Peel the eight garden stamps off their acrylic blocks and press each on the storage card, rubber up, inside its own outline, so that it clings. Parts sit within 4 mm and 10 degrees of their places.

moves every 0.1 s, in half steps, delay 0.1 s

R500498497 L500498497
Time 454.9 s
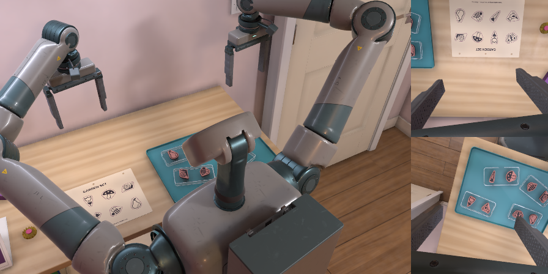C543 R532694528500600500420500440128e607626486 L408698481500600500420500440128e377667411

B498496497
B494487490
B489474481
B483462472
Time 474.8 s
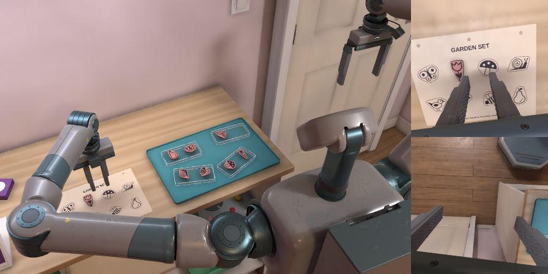C543 R624694526500600500407500463128e686626467 L419754465500600501587500548035e406690380

L625482546e510472582
L625488546
L626490547
L626492547
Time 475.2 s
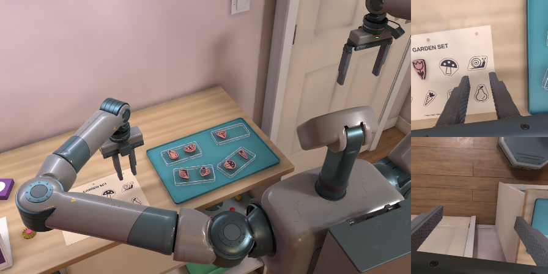C543 R624694526500600500407500463128e686626467 L440752473499600500587500549035e408685395

L626492547e528476601
L626494547e534476606
L626494547502498499500e540474607
L626496547e547476609
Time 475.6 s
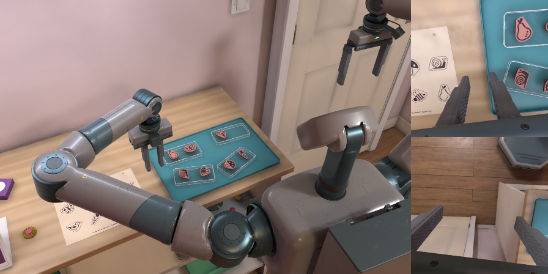C543 R625694526500600500407500463128e686626467 L462751482499600500587500549035e414681413

L625498546
L624498549
L625500546
L626500547
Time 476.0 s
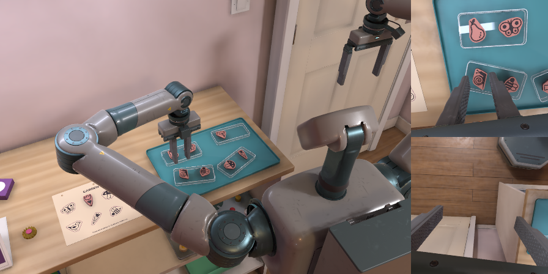C543 R625694526500600500407500463128e686626467 L484751491499600500587500549035e423677432

L625502546e579488604
L624502549e583490600
L623504547e592492598
L623506547e597498594
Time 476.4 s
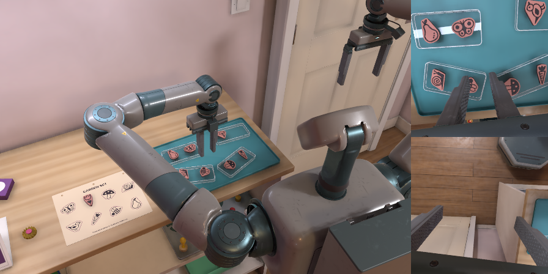C543 R625694526500600500407500463128e686626467 L506751500499600500587500549035e438675450

L622510546
L611516542
L596520536
L570524526
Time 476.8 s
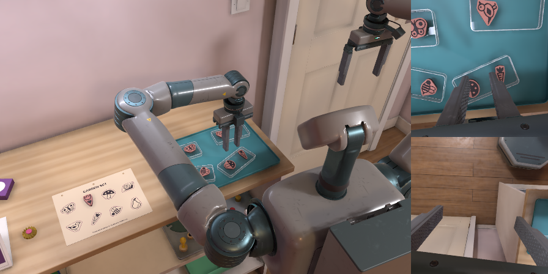C543 R625694526500600500407500463128e686626467 L526754508499600500587501549035e454676464

L548524518
L525516508502498499500
hold
hold
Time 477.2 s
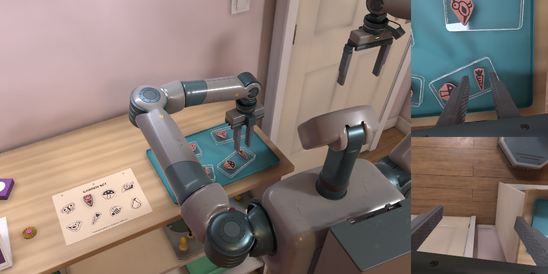C543 R625694526500600500407500463128e686626467 L532757510500600500587500550035e460678468

hold
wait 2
L497500497
L496500495
hold
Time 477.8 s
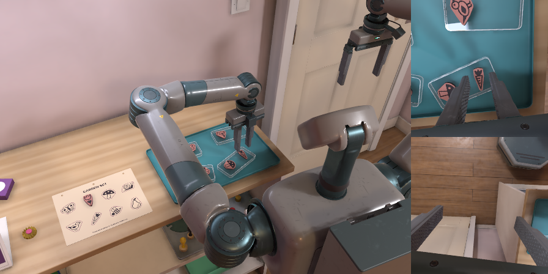C543 R625694526500600500407500463128e686626467 L532758510500600500587500550035e459678468

hold
hold
L499514498
L500530500
L500538497
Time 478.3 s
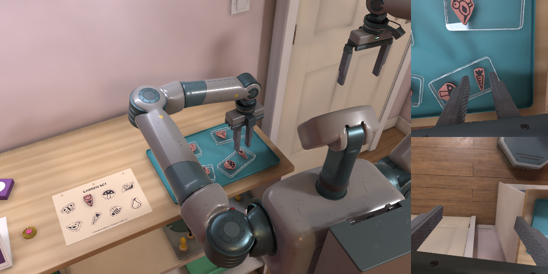C543 R625694526500600500407500463128e686626467 L532759510500600500587500550035e459680468

L502532499500500500500
L500520497
L500512497
hold
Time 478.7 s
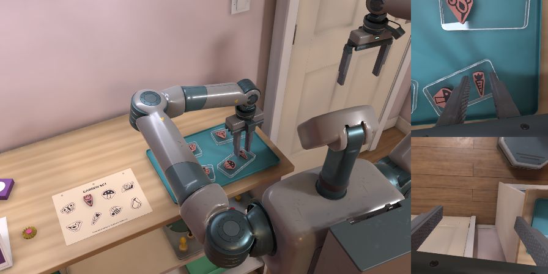C543 R625694526500600500407500463128e686626467 L532764510500600500587500550035e459682469

L499502498
hold
L499498498500500500478
hold
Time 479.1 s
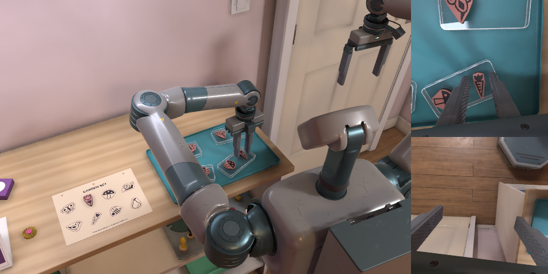C543 R625694526500600500407500463128e686626467 L532765510500600500587500550035e459683469

hold
hold
hold
hold
L499496498508500504490
